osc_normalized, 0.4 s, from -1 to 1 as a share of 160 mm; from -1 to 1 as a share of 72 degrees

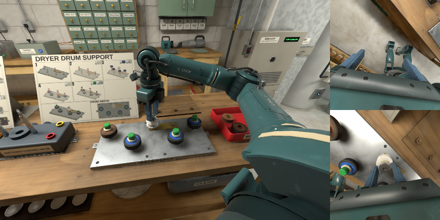R 457 -258 84, 0 0 -100, 47 -88 0, 37. L 309 271 302, 0 1 -100, 0 -100 -1, 110. Base. Head -37 34. Camera 100 -53 385, 66 -49 -56, -60 -80 0

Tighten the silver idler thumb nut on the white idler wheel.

[0.000, 0.000, 0.000, 0.000, 0.000, -0.005, 0.99, 0.000, 0.000, 0.000, 0.000, 0.000, 0.000, -1.00, 0.000, 0.000, 0.000, 0.000, 0.000]
